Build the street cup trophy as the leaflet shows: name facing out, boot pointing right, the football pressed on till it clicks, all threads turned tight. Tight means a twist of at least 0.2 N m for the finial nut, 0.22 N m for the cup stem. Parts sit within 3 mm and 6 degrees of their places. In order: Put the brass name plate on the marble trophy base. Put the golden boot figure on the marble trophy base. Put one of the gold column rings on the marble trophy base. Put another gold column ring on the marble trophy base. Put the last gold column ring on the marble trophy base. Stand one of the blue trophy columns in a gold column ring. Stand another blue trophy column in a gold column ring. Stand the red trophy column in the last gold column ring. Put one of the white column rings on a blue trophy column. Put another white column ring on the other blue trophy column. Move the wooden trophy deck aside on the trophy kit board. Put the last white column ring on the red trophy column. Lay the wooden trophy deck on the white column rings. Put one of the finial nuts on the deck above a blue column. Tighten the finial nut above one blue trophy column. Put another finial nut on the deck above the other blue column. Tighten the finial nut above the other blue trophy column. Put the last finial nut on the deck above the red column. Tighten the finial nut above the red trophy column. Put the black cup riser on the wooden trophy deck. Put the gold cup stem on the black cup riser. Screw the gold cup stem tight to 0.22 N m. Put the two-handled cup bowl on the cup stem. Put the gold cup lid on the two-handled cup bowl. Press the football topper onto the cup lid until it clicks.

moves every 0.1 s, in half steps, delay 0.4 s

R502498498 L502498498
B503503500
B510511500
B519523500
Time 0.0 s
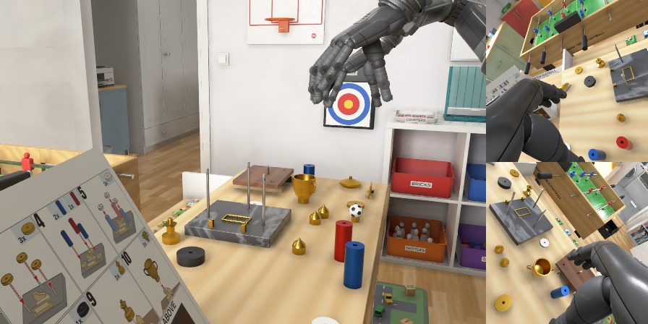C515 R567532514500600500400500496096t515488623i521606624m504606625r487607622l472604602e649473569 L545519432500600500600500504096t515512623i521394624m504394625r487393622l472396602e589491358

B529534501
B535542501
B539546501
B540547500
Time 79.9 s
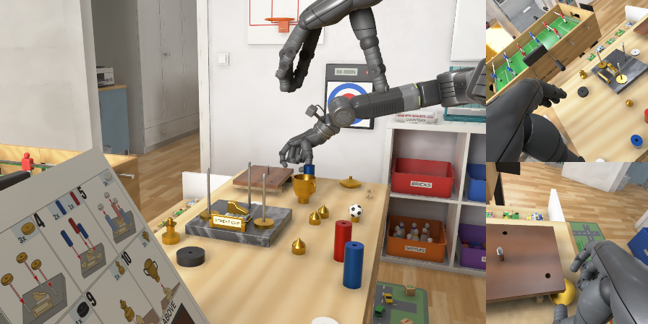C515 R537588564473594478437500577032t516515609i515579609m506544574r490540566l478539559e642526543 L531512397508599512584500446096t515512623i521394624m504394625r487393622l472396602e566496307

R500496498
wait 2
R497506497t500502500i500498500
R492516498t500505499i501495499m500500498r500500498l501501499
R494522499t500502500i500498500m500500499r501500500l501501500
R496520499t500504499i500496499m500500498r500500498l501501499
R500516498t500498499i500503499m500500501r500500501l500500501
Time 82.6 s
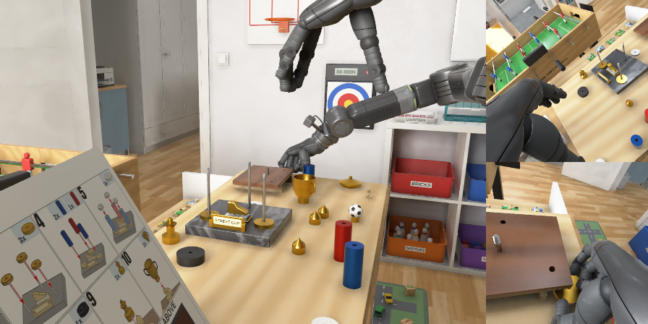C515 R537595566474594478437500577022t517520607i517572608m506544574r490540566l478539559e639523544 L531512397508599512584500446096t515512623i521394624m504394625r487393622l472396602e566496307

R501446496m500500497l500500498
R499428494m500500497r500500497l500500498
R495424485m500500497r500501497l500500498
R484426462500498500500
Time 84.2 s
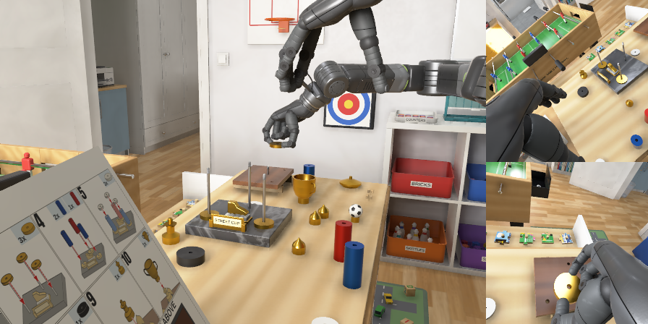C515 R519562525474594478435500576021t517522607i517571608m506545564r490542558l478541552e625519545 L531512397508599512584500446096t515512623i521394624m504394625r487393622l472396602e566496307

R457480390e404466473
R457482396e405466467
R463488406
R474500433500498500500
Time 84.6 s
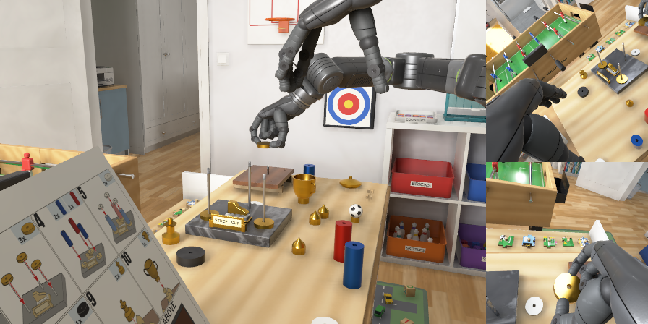C515 R511558504475594477433501575021t517522607i517571608m506545564r490542558l478541552e607514543 L531512397508599512584500446096t515512623i521394624m504394625r487393622l472396602e566496307

R486510460
R497510485
R501504494
hold
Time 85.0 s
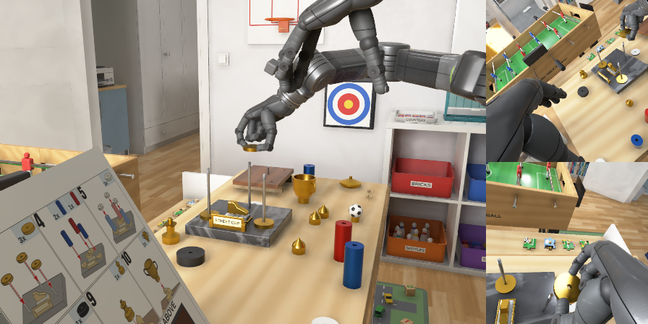C515 R504557489475594477433501574021t517522607i517571608m506545564r490542558l478541552e591509536 L531512397508599512584500446096t515512623i521394624m504394625r487393622l472396602e566496307

hold
hold
R504508499502500502500
R506518501501500504500
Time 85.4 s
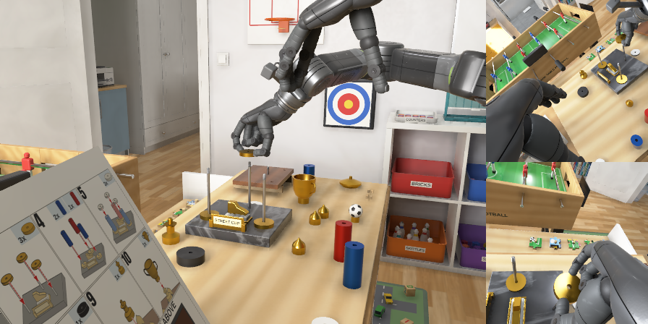C515 R503559487475594476432501574021t517522607i517571608m506545564r490542558l478541552e589509535 L531512397508599512584500446096t515512623i521394624m504394625r487393622l472396602e566496308

R506518501501500504500
R504510501
R501504496
R501506496
R500506498
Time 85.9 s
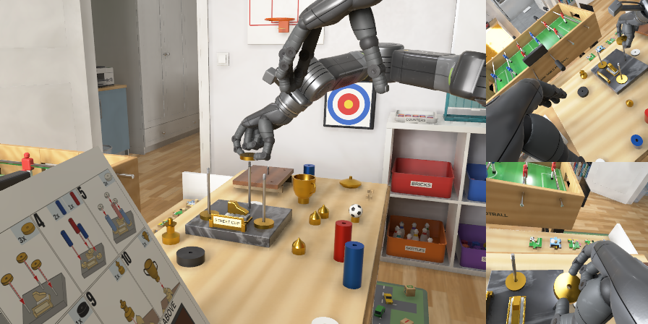C515 R504562487473594477433499574021t517522607i517571608m506545564r490542558l478541552e590510536 L531512397508599512584500446096t515512623i521394624m504394625r487393622l472396602e566496307

R502506498
hold
hold
hold
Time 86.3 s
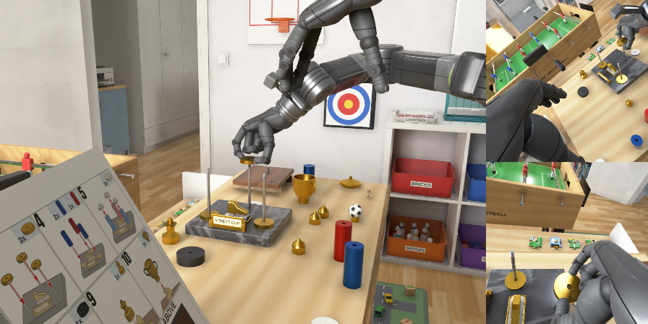C515 R504563487473594477432499574021t517522607i517571608m506545564r490542558l478541552e589511536 L531512397508599512584500446096t515512623i521394624m504394625r487393622l472396602e566496307

R502510498
R502526498
R502546500
R502556500e489512494
R502562498
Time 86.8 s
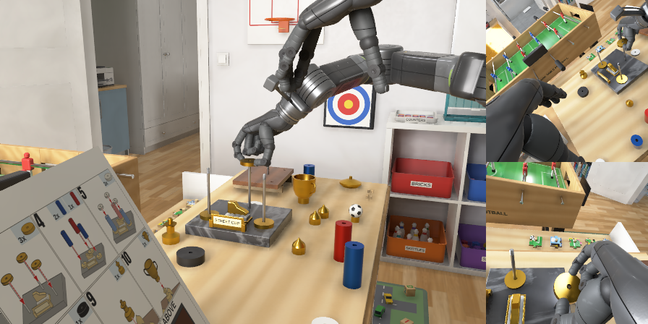C515 R504564487473594477432499574021t517522607i517571608m506545564r490542558l478541552e589511536 L531512397508599512584500446096t515512623i521394624m504394625r487393622l472396602e566496307

R502564498
R502566498
R502562498
R500548498
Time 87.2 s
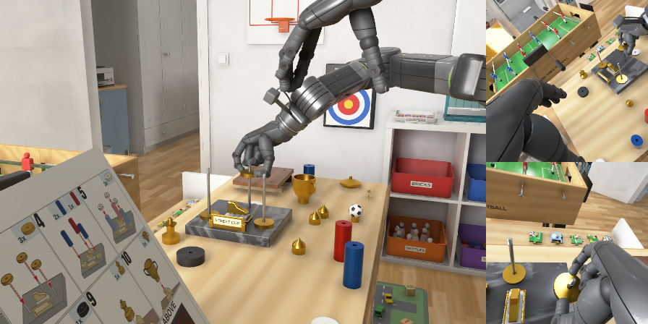C515 R504575487473594477432499574021t517522607i517571608m506545564r490542558l478541552e588513535 L531512397508599512584500446096t515512623i521394624m504394625r487393622l472396602e566496307

R500530498
R502514498
R502508498
hold
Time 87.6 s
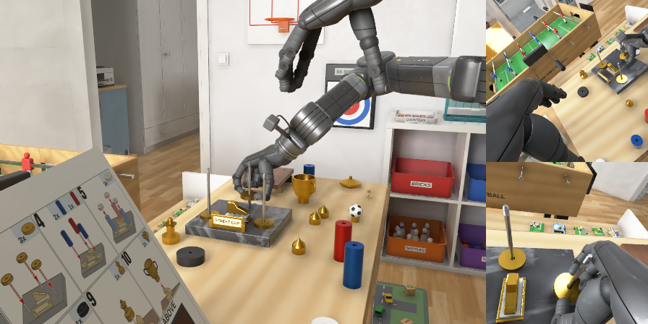C515 R504586487473594477432499574021t517522607i517571608m506545564r490542558l478541552e586518534 L531512397508599512584500446096t515512623i521394624m504394625r487393622l472396602e566496307

hold
hold
Rt500502499i501497499
Rt499500500i500499500
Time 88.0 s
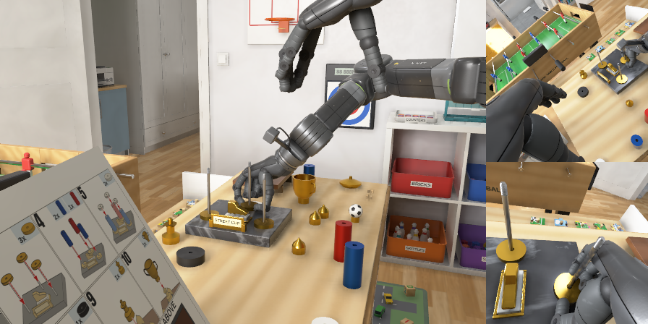C515 R504590487473593477432499574021t517522606i517571608m506545564r490542558l478541552e585519534 L531512397508599512584500446096t515512623i521394624m504394625r487393622l472396602e566496307

Rt500499500i500501500
R502496498t500498500i500502500
Rt500497500i500502500
Rt499497500i499503500
Rt499494502i499506501m500499504r500500502l500499502
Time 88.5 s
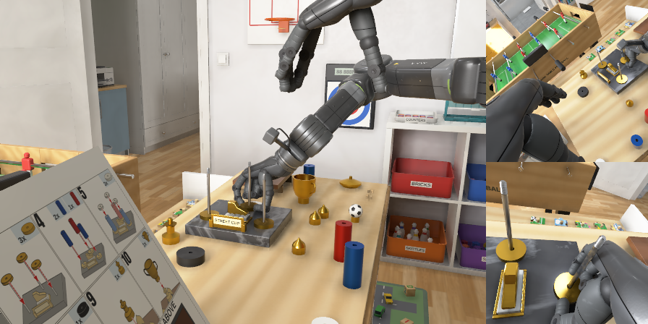C515 R504590487473594477432499574022t517521607i517572608m506545564r490542558l478541552e585519534 L531512397508599512584500446096t515512623i521394624m504394625r487393622l472396602e566496307

Rt499496502m500500506l500499504
Rm500500506r500499506l500499503
Rt500497501m500500506
Rr500499505l501500502
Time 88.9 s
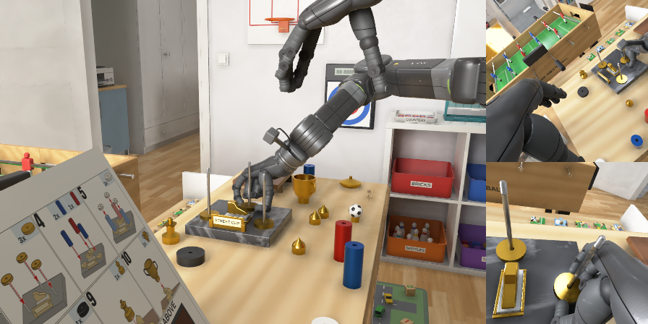C515 R504590487473594477432499574027t516517607i516576608m506544565r490542558l478541553e585519534 L531512397508599512584500446096t515512623i521394624m504394625r487393622l472396602e566496307

Rt499497501m500499503r500500502
R502498498t499497501r500500502
Rt499497501m500500501l500500502
R502486498t499497501
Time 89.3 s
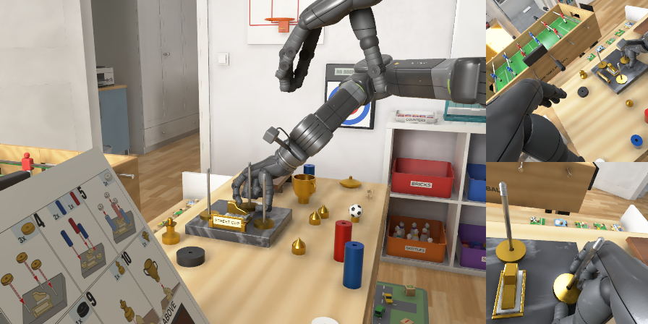C515 R504590487473594477432499574031t516516608i516579609m506544573r490540564l478540556e585519534 L531512397508599512584500446096t515512623i521394624m504394625r487393622l472396602e566496307

R502468498e502486500
R500440498e509476506
R502418498t500501500e513470507
R502404498l501499501
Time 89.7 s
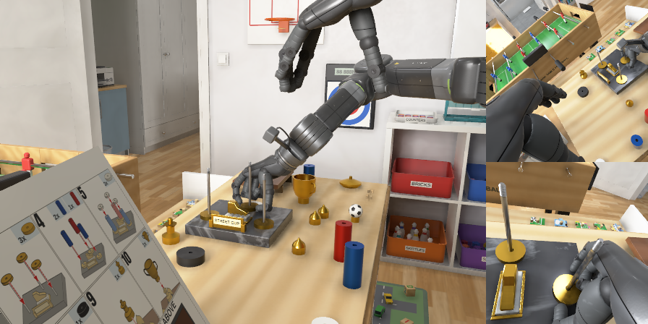C515 R504589487473594477432499574032t516514608i516579609m506544574r490540566l478540558e585519534 L531512397508599512584500446096t515512623i521394624m504394625r487393622l472396602e566496307

R502400498t500502499
R503414497
R500436498
R500462498
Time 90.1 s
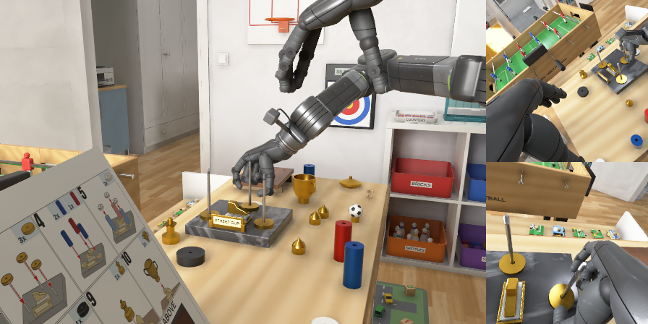C515 R504576487473593477433499574033t515513609i516579609m506544574r490540566l478540559e588514535 L531512397508599512584500446096t515512623i521394624m504394625r487393622l472396602e566496307

R500482498
hold
hold
R502496498
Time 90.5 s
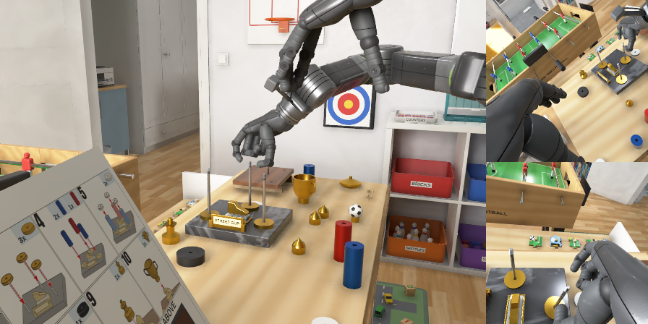C515 R504562487473594477432499574031t515515608i516579609m506544574r490540566l479539560e590511536 L531512397508599512584500446096t515512623i521394624m504394625r487393622l472396602e566496307

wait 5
Rt500499501i500501502m500500501
Rt501495507i500507509m499501511
Rt503487514i502517515m499513533
Rt500479514i505522512m499541547
Rt499480508i507517506m501554539
Rt499487502i503508501m501549518
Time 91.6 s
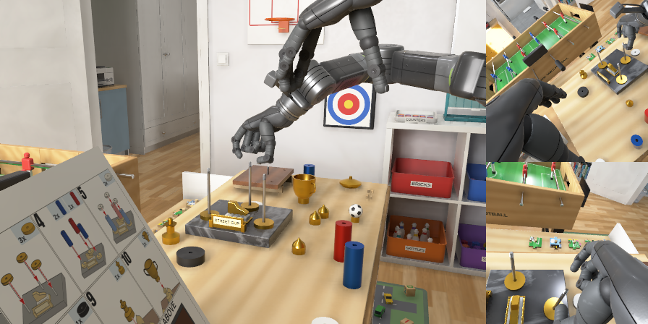C515 R504562487473594477432499574034t516513610i516581612m506543577r490540566l479539560e590510536 L531512397508599512584500446096t515512623i521394624m504394625r487393622l472396602e566496307

Rt499494500i504503500
Rt499497499m501512499
hold
hold
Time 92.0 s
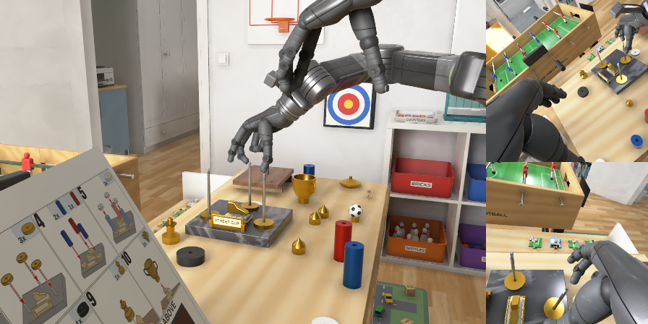C515 R504562487473594477432499574094t516491624i521605624m506594626r490540566l479539560e590510536 L531512397508599512584500446096t515512623i521394624m504394625r487393622l472396602e566496307

Rm500501500
hold
hold
R518500518503502497500t500510502i500496501m500496500
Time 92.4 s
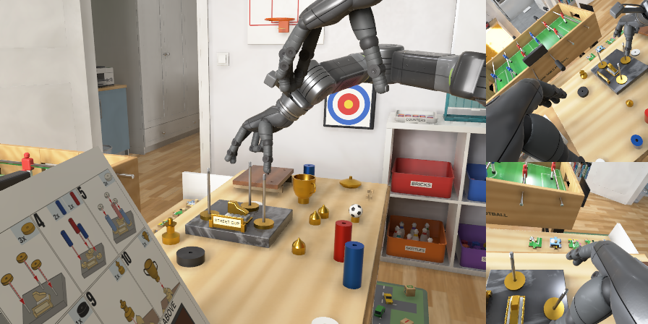C515 R504562487473594477432499574096t515488623i524606624m507606625r490540566l479539560e590510536 L531512397508599512584500446096t515512623i521394624m504394625r487393622l472396602e566496307

R537502539506502493500t500516502i500490501m500490500
R556506563508502490500t500517501i500488501m500488500
R567510576511502488500t500512500i500488500m500488500
R573512586511504486500t500511500i500489500m500488500
R575512588514504485500t500508500i500489500m500488500
R575512588514502485500t500509500i500489500m500488500
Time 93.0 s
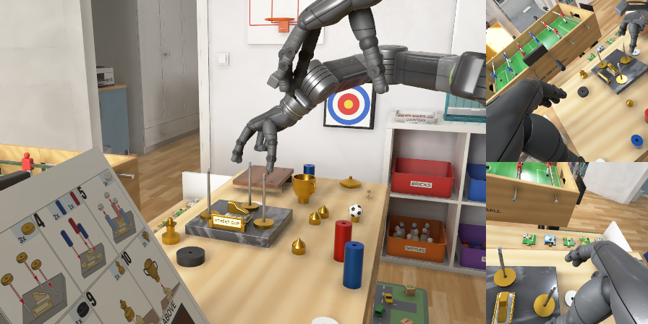C515 R510563494477595480433499574080t515502625i524596626m507597625r490540566l479539560e596512539 L531512397508599512584500446096t515512623i521394624m504394625r487393622l472396602e566496307

R575514586514502485500t500507500i500499500m500499500
R575514588511504486500t501520497i499495499m500495498r500500498l500501498
R573514586511504486500t500501500i500497500m500496500r501500500l501500500
R572516583511502486500t501511498i499490499m500490498r500500499l500500499e580524499
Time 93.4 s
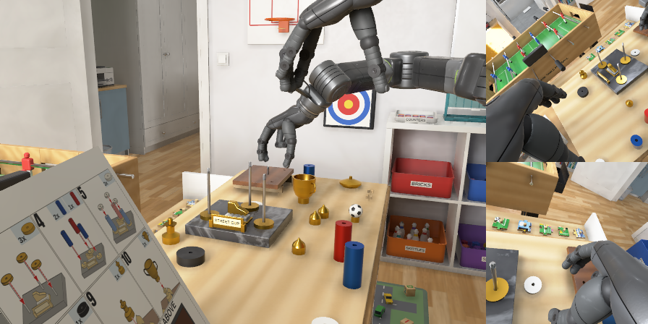C515 R526566514487599490435499576051t515514624i524581626m506581626r490540566l479539560e612515544 L531512397508599512584500446096t515512623i521394624m504394625r487393622l472396602e566496307

R565516576511502486500t500491501i500498500m500498501r500500501l500500501e570526497 Le500504502
R549518558508502490500
R530516533506502493500
R515514514
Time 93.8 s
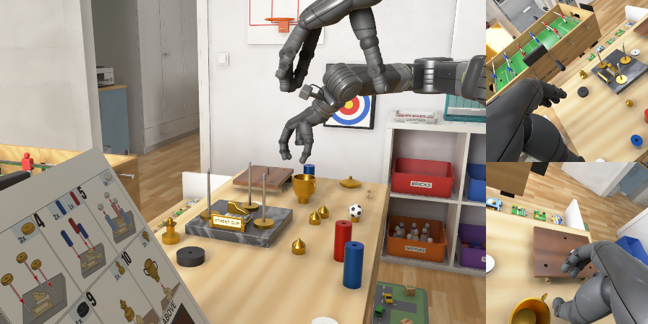C515 R538569529495600496436500577039t515523624i523577625m506577625r490540565l479539559e629519545 L531512397508599512584500446096t515512623i521394624m504394625r487393622l472396602e566496307

R505504503
hold
hold
hold
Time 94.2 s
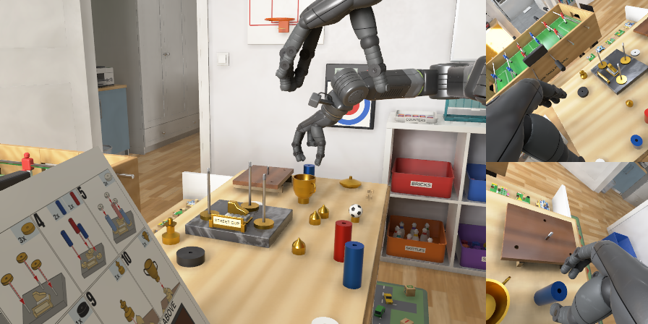C515 R546573537500600500437500578045t515517624i523577625m506577625r490540566l478539559e636522544 L531512397508599512584500446096t515512623i521394624m504394625r487393622l472396602e566496307

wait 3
R500498498
hold
hold
R498516498
R497534497
R498538498
R500526498500498502500
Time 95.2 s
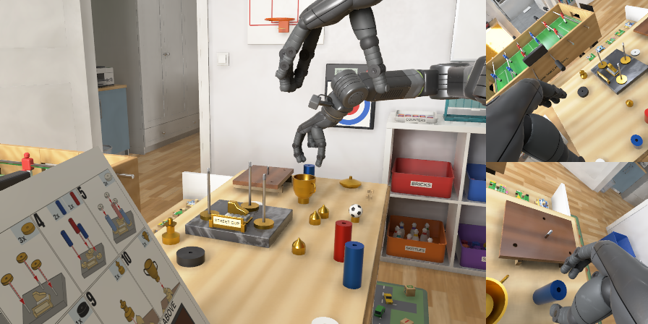C515 R546573537500600500437500578045t515517624i523577625m506577625r490540566l478539559e636522544 L531512397508599512584500446096t515512623i521394624m504394625r487393622l472396602e566496308

R500512498
hold
hold
hold
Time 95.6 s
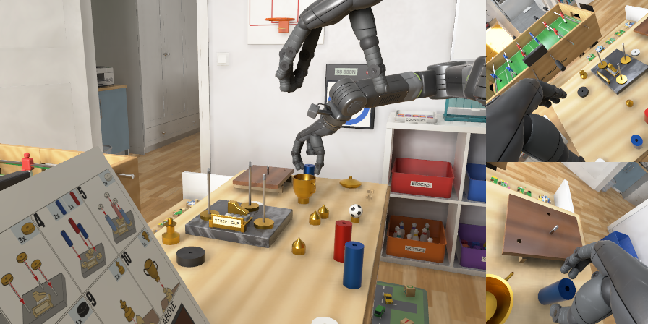C515 R545580537500600500436500577045t515517624i523577625m506577625r490540566l478539559e635521545 L531512397508599512584500446096t515512623i521394624m504394625r487393622l472396602e566496308

Rt500505500i500496500m500495500
hold
Rt500505500i500496500m500495500
Rt500504500i500496500m500495500
Rt500504500i500496500m500495500
Ri500496500m500495500
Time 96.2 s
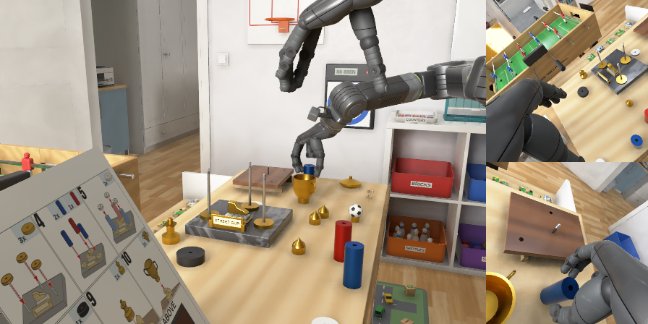C515 R545580537500600500436500577039t515520624i523574625m506574625r490540566l478539559e635521545 L531512397508599512584500446096t515512623i521394624m504394625r487393622l472396602e566496308

Rt500504500i500496500m500495500
Rt500504500i500496500m500495500
Rt499504500i500496500m500494500
Rt499499500i500496501m500500499
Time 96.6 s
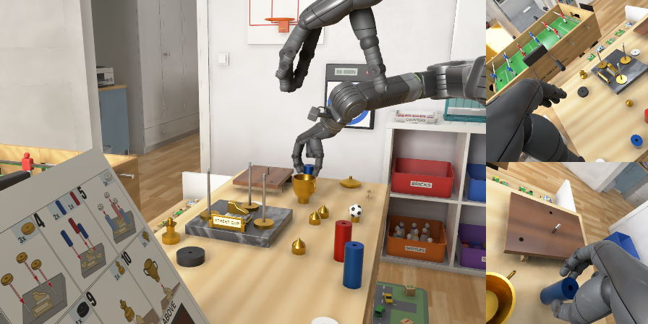C515 R545580537500600500436500577030t515524624i523570625m506568625r490540566l478539559e635521545 L531512397508599512584500446096t515512623i521394624m504394625r487393622l472396602e566496308

Ri500496500
R502498498i500495500m500501499
Rt500503500i500498500m500499500
Rt501514497i500495498m500495498r500500499l501500499
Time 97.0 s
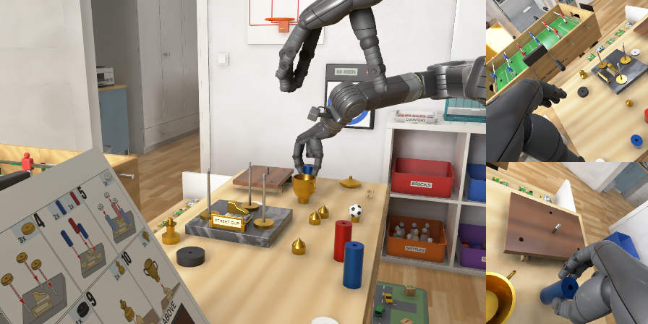C515 R545580537499600500436500577025t515525625i523565625m507565626r490540566l478539559e635521545 L531512397508599512584500446096t515512623i521394624m504394625r487393622l472396602e566496308

Rt502520495i499493497m499492497r500500497l501500497
Rt502516496
R500494498t501517495i499492498m499491497r500500497
R500490498t501519494i498491497m500490496r500500497l501500498
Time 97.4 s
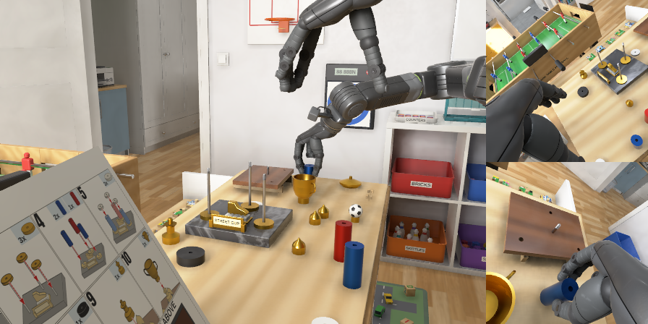C515 R545580537500600500436500577023t515525625i524562626m507565625r490540566l479539559e636521545 L531512397508599512584500446096t515512623i521394624m504394625r487393622l472396602e566496308

R499474496t501520494l501500498
R497452495t501520494i498490497m500489496r500500497l500500498
R487430485t501521494r500500497l500500498
R470416467t501521493l500500498
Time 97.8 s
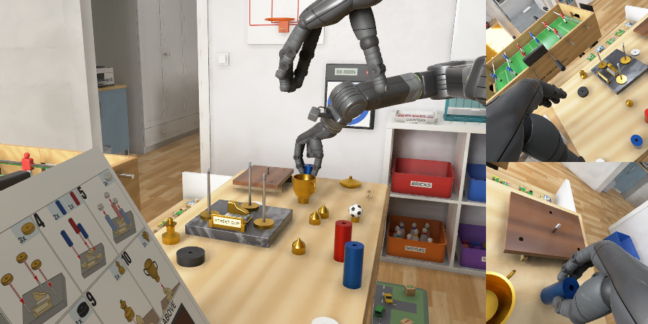C515 R545580537500600500436500577020t516528624i524561625m506565625r490540562l479539556e635521545 L531512397508599512584500446096t515512623i521394624m504394625r487393622l472396602e566496308

R450414446t501522493m500489496r500501497l500501498
R435422432t501524492i498489496m500488495l500501498
R427434424500498498500t501526490i498487495m500486494
R421444421t502527490r500501499l500501499
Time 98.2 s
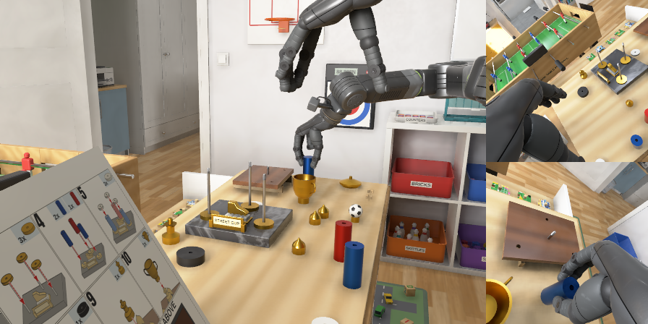C515 R542569535499600500436500577020t516528624i523561625m506565625r490540559l479540553e632520545 L531512397508599512584500446096t515512623i521394624m504394625r487393622l472396602e566496307

R420452419500498500500e384456477
R418456416r499501499e388452467
R418460414500498502500
R419464413
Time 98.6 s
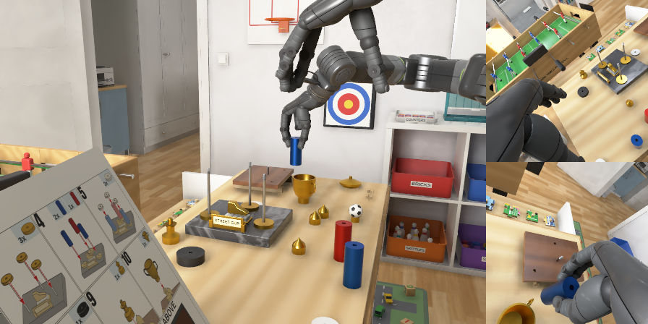C515 R528556521500600500436500577019t515528624i524561625m507565625r490541557l478541551e612514544 L531512397508599512584500446096t515512623i521394624m504394625r487393622l472396602e566496308

R417470414500498500500
R417472414500498500500
R417476414
R417476412500498502500e413470419
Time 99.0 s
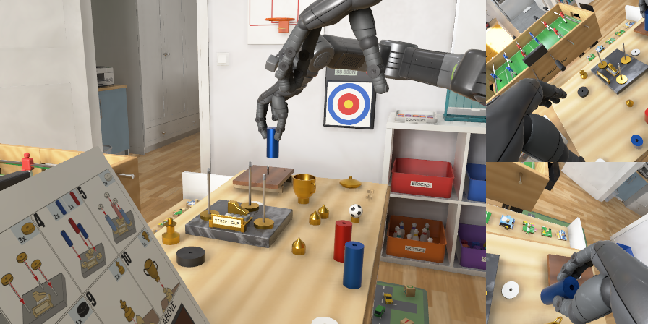C515 R512548505500600500435500576019t515528624i524561625m507565625r490542556l478541551e590505536 L531512397508599512584500446096t515512623i521394624m504394625r487393622l472396602e566496308

R418480414 Le502496498
R423484420500498502500
R438492435
R460508456500498500500
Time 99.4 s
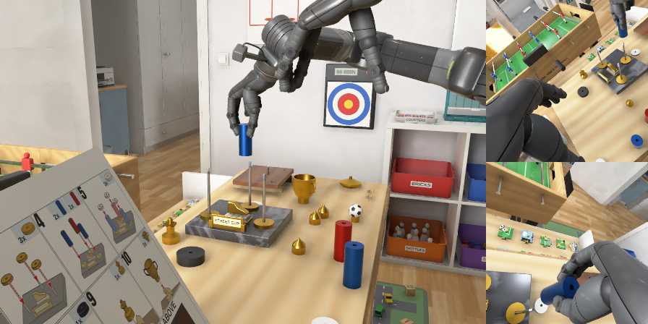C515 R495544488501600500434501575019t515528624i524561625m507565625r490542556l478541551e572500522 L531512397508599512584500446096t515512623i521394624m504394625r487393622l472396602e566496308

R482512480
R495508493
hold
hold
